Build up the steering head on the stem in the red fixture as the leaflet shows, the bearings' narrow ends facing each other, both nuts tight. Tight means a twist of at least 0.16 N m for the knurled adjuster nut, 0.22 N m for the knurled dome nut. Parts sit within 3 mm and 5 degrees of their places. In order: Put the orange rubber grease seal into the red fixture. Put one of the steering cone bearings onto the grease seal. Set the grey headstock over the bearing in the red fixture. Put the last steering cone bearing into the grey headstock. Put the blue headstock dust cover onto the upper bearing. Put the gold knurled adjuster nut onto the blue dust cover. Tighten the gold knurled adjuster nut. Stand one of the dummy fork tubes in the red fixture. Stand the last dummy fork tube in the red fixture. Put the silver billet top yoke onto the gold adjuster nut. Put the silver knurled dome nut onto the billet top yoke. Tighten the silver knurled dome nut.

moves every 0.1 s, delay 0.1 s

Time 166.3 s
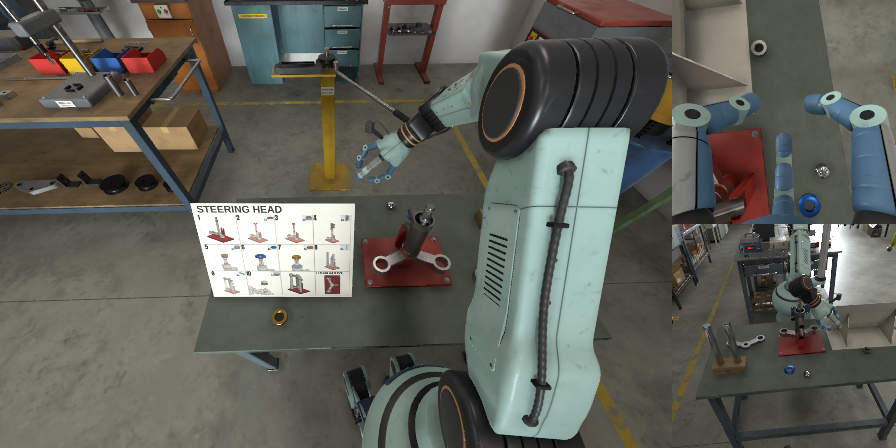C554 R514627387446584501554534577052t500465646i529516646m471517646e546532309

R448536500489510478500
R447537495490510478500i501501500
R448536492492510478500
R451535488494509481500
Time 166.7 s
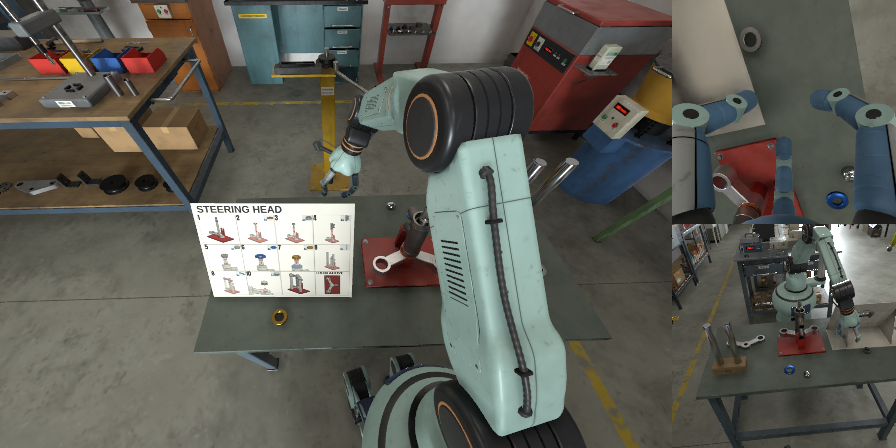C554 R495640386471596494572526565058t500463647i532518646m468518646e533539314

R451536484494508482500
R453535481495507484500
R458534481497506487500
R467530482499504492500
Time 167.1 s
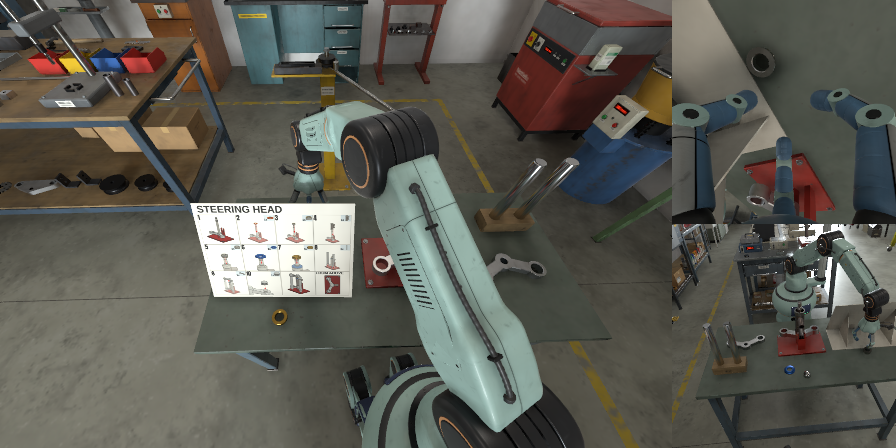C554 R473658377498599486584509553058t500463647i532518646m468518646e511556318

R477524485500502497500
R486518490
R493512495
hold
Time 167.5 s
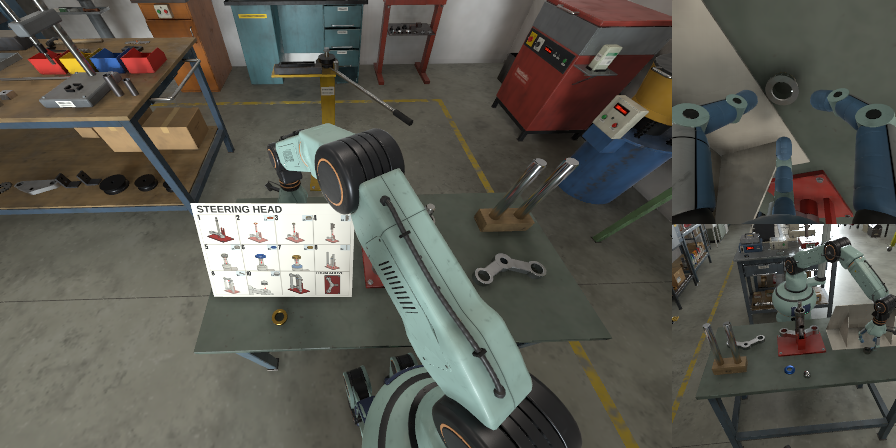C554 R466666373501599486585507552058t500463647i532518646m468518646e506561318

hold
hold
hold
R501511498499501500500
R501522496
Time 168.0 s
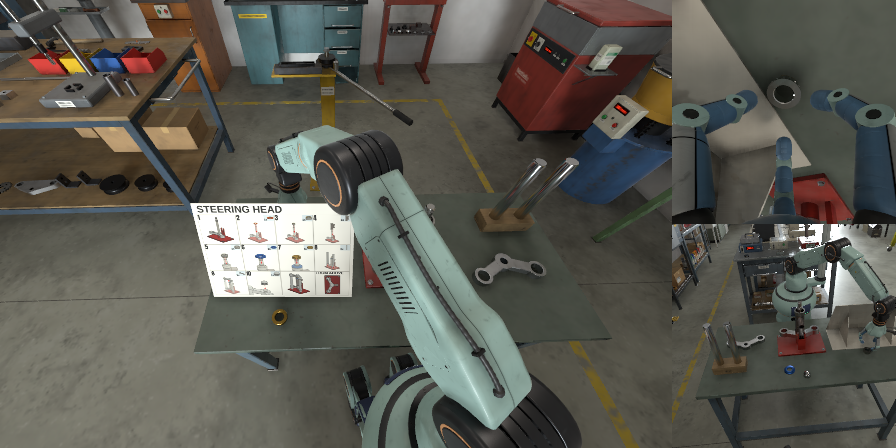C554 R466666373500599486585507552058t500463647i532518646m468518646e506561318

R500524497
R500521497t500505500i496498500m504498500
R500516497
R500513498t500505500i496498500m504498500
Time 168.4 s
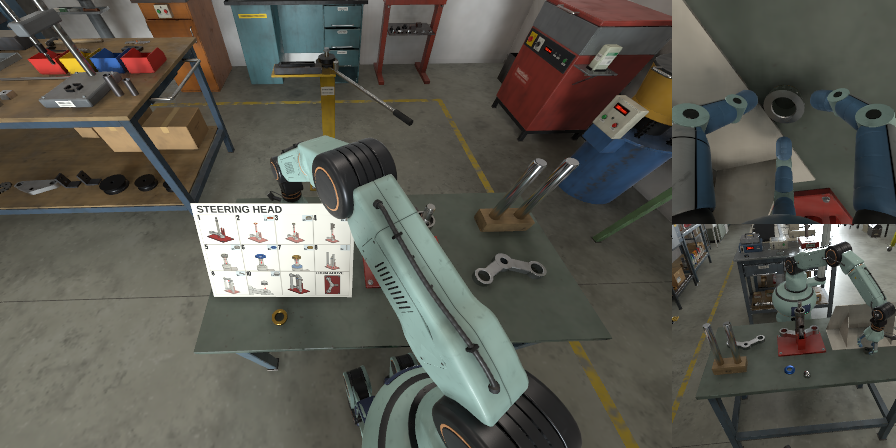C554 R466676371500599485586507551056t500464647i531518646m468518646e505566319

R500507499t500505500i496498500m504498500
Rt500505500i496498500m504498500
R500500500t500505500i496498500m504498500
Rt500505500i496497500m504498500
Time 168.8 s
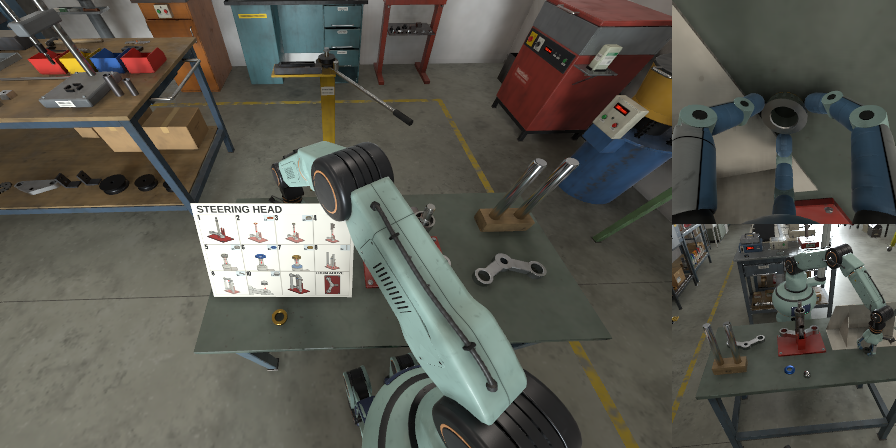C554 R466679371500599486586507551043t500471647i526515646m474515646e504568320

Rt500500499i500499500m504498500
Rt500499500i501500500m501499500
Rt500506498i493496498m506496498
Rt500512496i487493495m511494495
R500498500t500512496i487493495m511494495
R500488500
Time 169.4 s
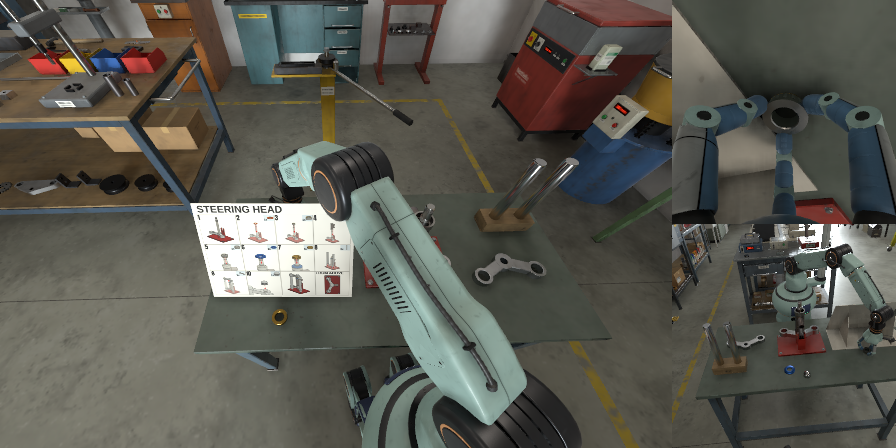C554 R466679371500599486586507551038t500474646i524515647m477514646e504568319

R502476501i488492495m510493496
R510462503
R518452505m511493495
R525447507500501500500t500512496i486491494m513492494
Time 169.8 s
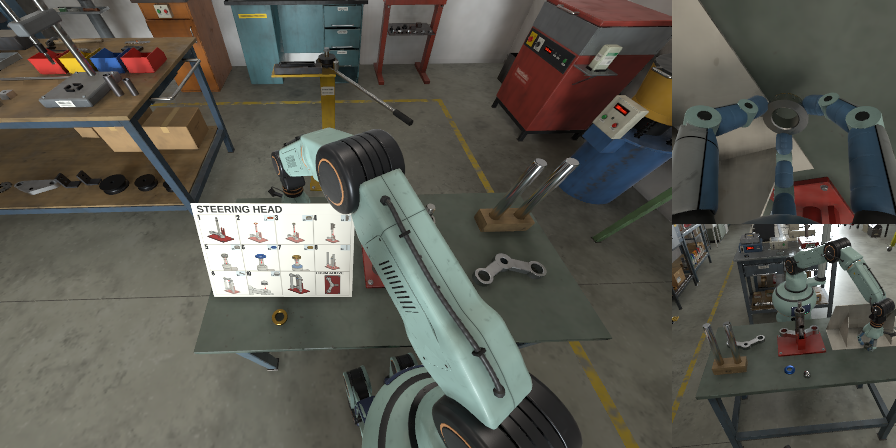C554 R470664372500599486586507551038t500474646i524515646m477514646e509557317

R530447507t500513495i484490493m515491493
R533448505i483489492
R535450504499501499500t500513495m515491493
R537450503i484489492
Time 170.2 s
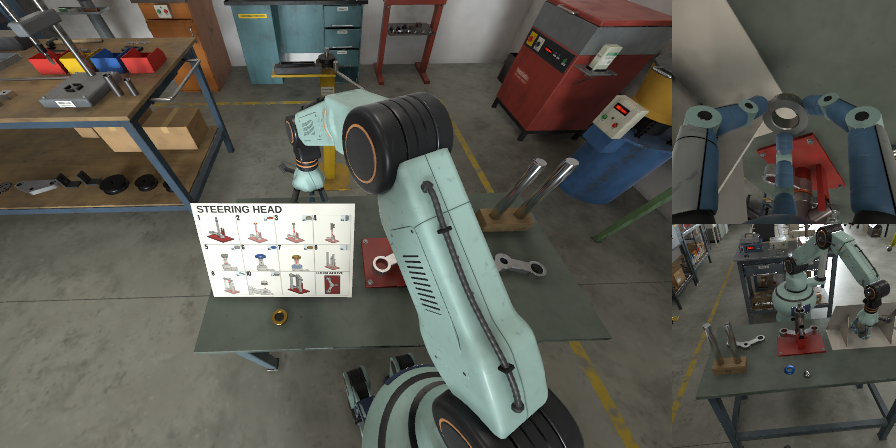C554 R484641374500599486587507550037t500474646i524514646m477513646e519543312

R538452502
R540453499499501500500
R541454497
R542456495
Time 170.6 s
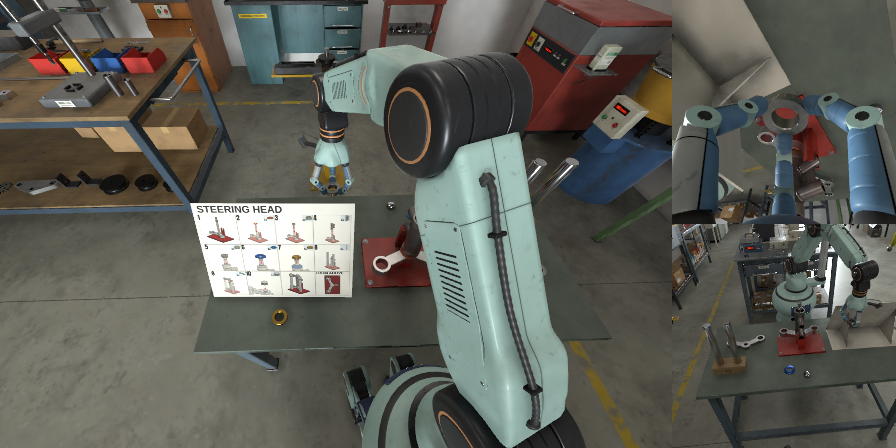C554 R501621374499599486587508549037t500474646i524514646m477513646e529531305

R544457493500501499500
R545460489
R546460486499501499500
R547464482
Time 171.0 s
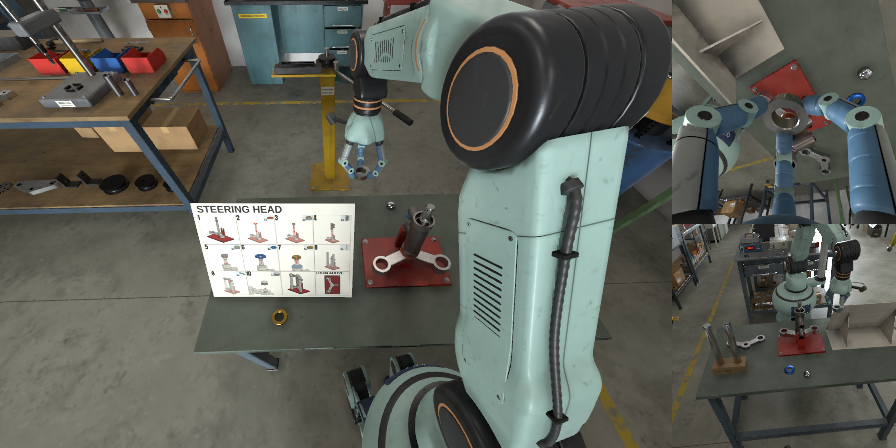C554 R518605370499599486588508548037t500474646i524514646m477513646e536524297

R547468479
R548472474
R548477470499501499500
R546485466
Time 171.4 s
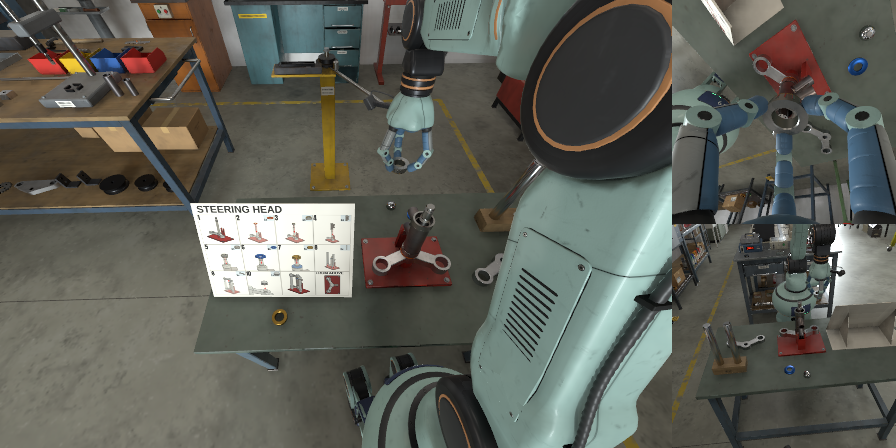C554 R541590358499599486588508547037t500474646i524514646m477513646e545513281

R542493464
R534501467
R524508475
R513510485
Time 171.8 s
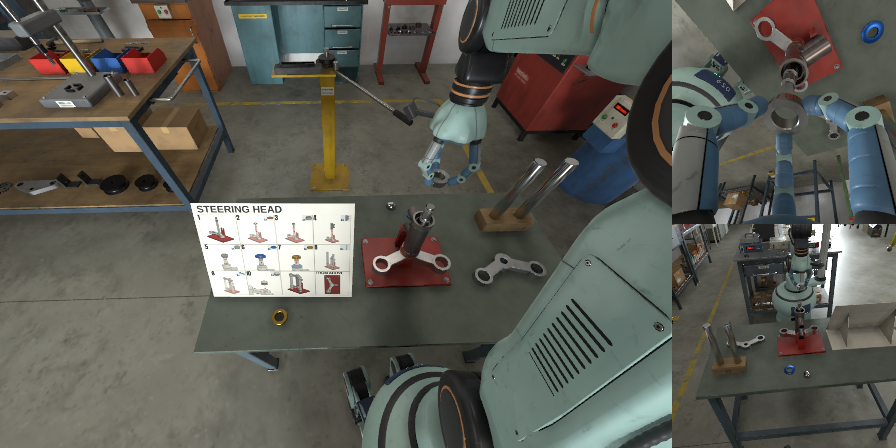C553 R555589345499599485588508546037t500474646i524514646m477513646e547509271

R506509493
hold
R500502500
hold
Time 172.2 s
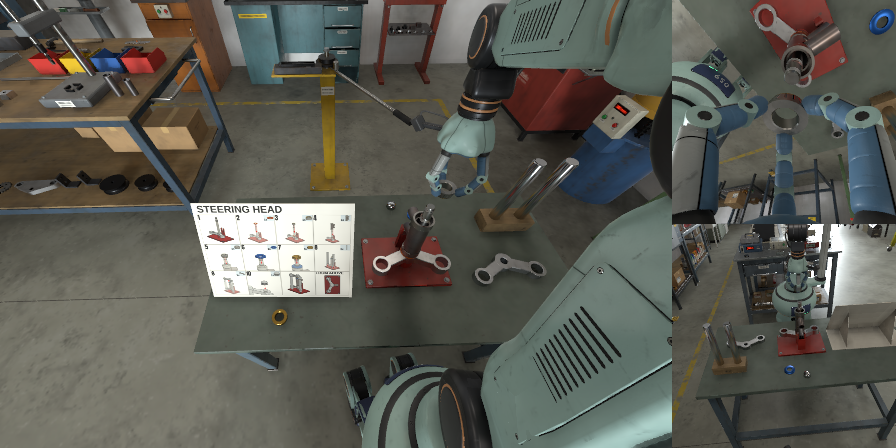C554 R557593342500599485588507546037t500474646i524514646m477513646e547509268

R500500500
R500501500
R497510502501500500500
R494521504501500501500
R495526504501500501500
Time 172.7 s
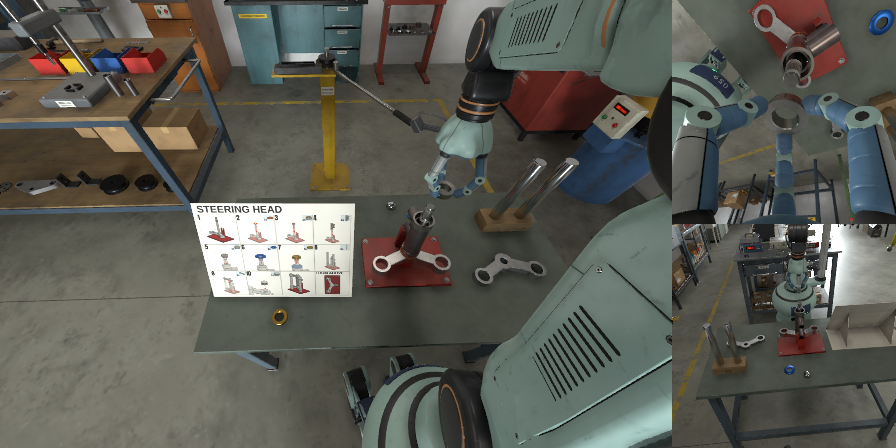C553 R556596343500599486588507546037t500474646i524514646m477513646e547509270

R497526502
R498523500
R499519500
R500519500
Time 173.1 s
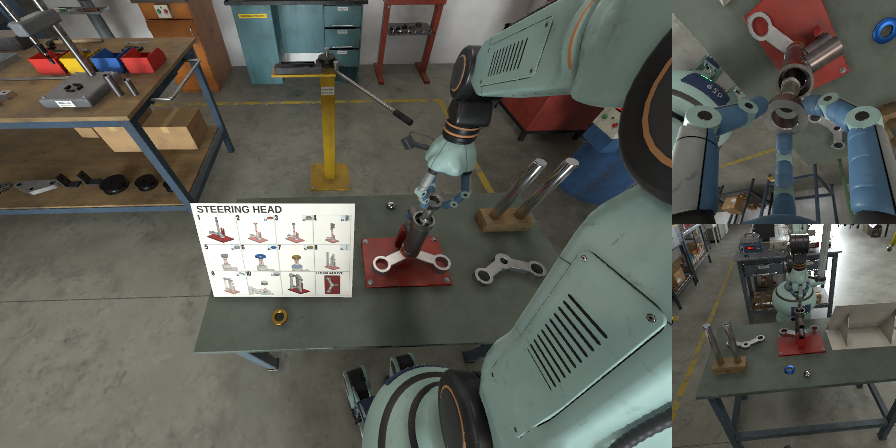C554 R555607343499599486588507546037t500474646i524514646m477513646e547510273

R500521500
R500522500
R500520501
R500515500
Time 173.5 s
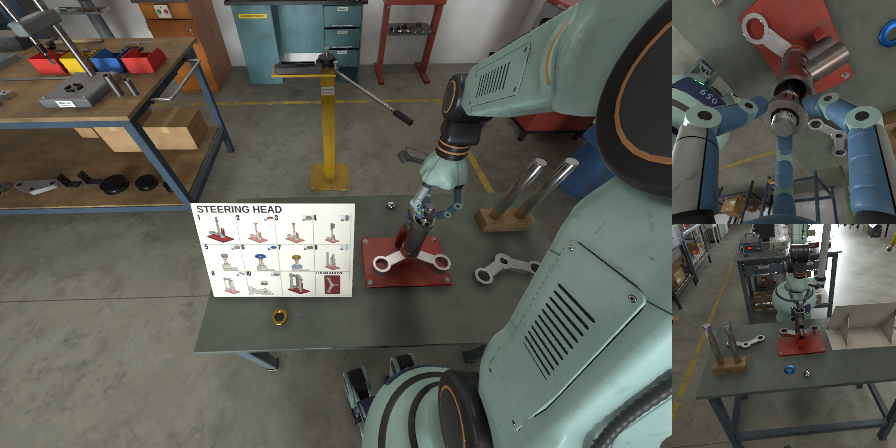C554 R555615343499599486588507546037t500474646i524514646m477513646e547511276

R500509500
R500504501
hold
hold
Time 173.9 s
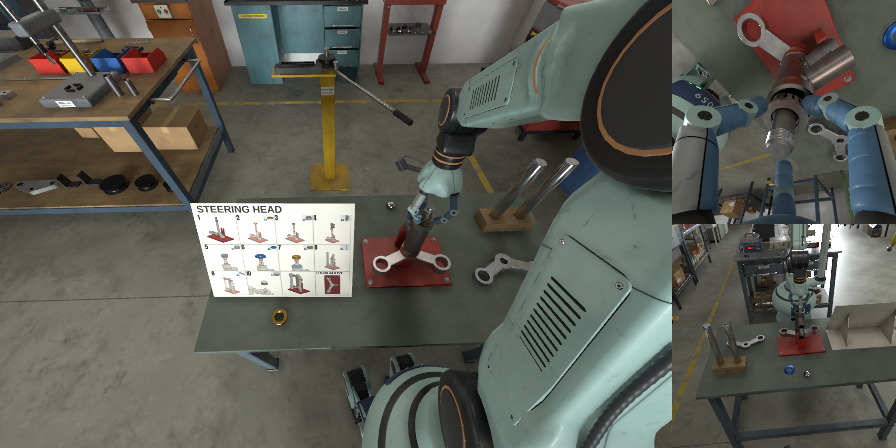C553 R555619344499599486588507546037t500474646i523514646m477513646e548512278

Ri485489493
Rt500504500i493494498m507496499
Rt500483505i510504504m490506504
Rt500462505i530516505m471517505
Rt500449499i543525501m458525501
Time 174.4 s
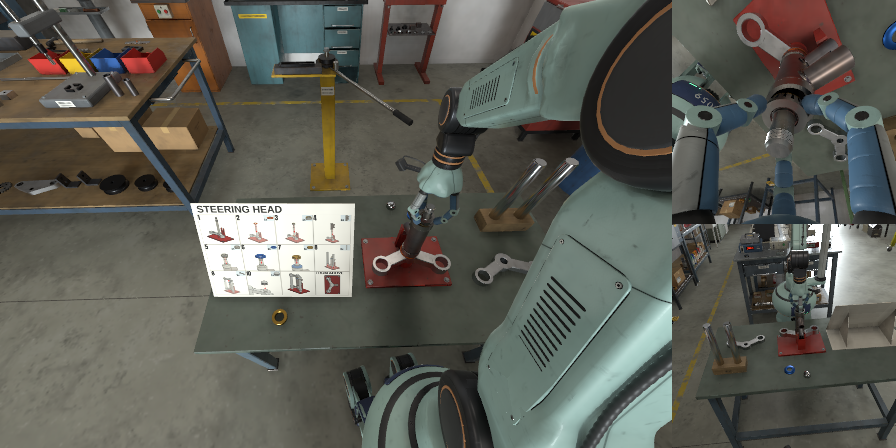C553 R555619344499599486588507546041t500471648i525514647m476514647e548512278

Ri534521498m465520498
Rt500479495i523514495m477513495
Rt500494498m489506496
Rt500497499
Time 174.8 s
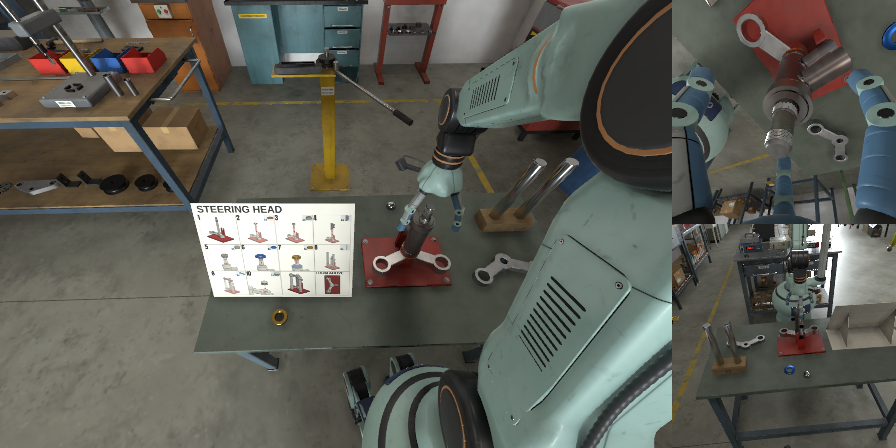C554 R555619344499599486588507546138t500421648i566538649m435538649e548512278

Rt500498499
hold
R500499500
R500493500
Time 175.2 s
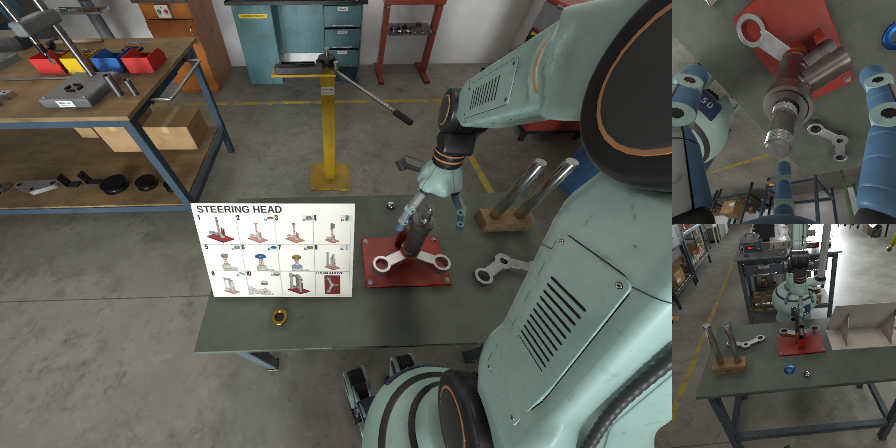C554 R555619344499599486588507546142t500418647i571541647m430541647e548512278

R500485500t500506500i495497499m505497500
R500481501t500513500i490494499m511494500
R499481505t500512500
R499484514501501500500t500510500i491495500m510495500
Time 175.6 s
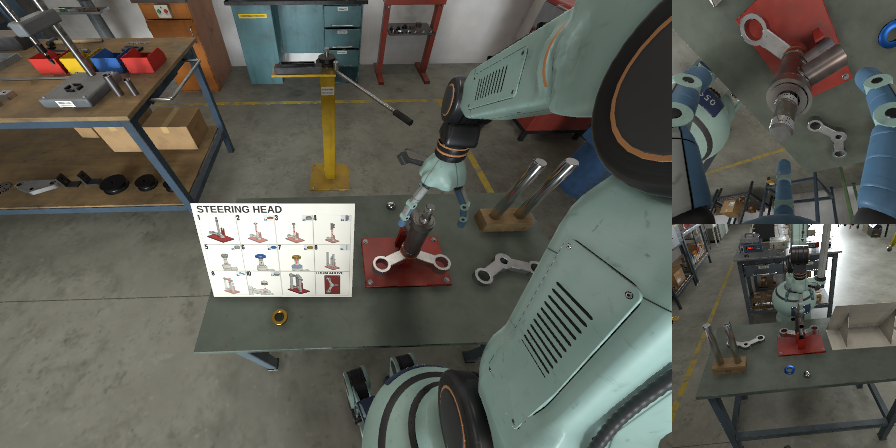C553 R555614344499599487588507546135t500424647i565538647m435538647e547511276

R500487523t500506500i490494500m510494500
R501495531501500500500t500505500i489494500m510494500
R503503536t500505500i490494500m510494500
R506512539502500500500t500506500i490494500m510494500
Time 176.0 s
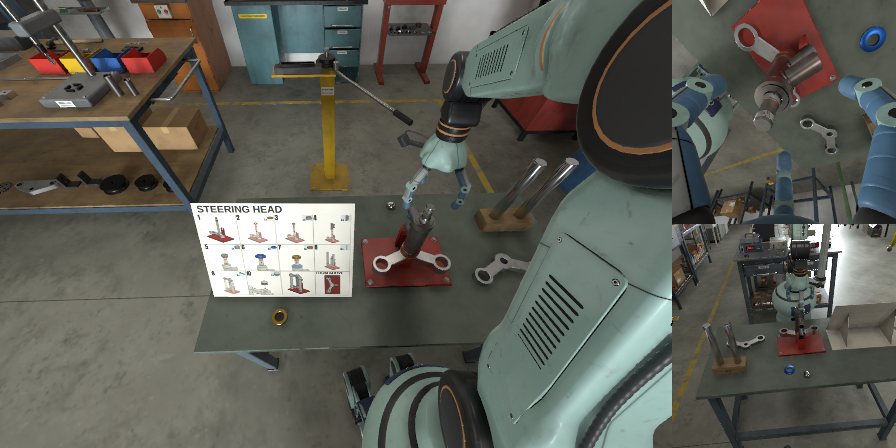C553 R555609353499599488589507546109t500435647i553531647m447530647e548513281

R509520538503500500500t500508500i490494500m510494500
R511527535503500500500t500508500i490494499m510494498
R512531531503501500500t500509500i490494495m510494494
R513534528504501500500t500509500i491495493
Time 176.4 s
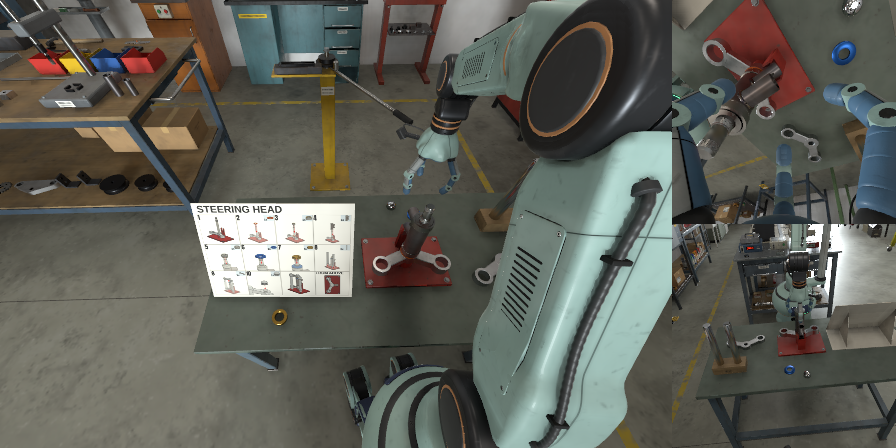C554 R559616369499599490589506546085t500443647i542524646m459524646e550521295

R513536526t500509499m505497494
R513538524504500500500t500511495m502499497
R513539522504500499500m501500500
R514540519504501499500t500504501i495497498m505497498
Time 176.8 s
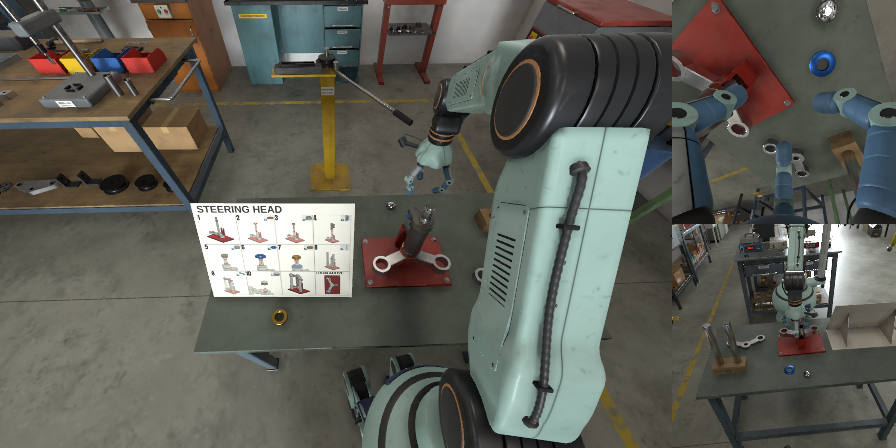C554 R565634382499600495589504546063t500457644i533519640m467519639e554533310

R514540517503501500500t500501500i500500499m500500499
R514541516503500500500t500504498i498499500m502499500
R513542514503500500500t500509495i495497499m505497499
R512538511t500512494i488493496m512493496
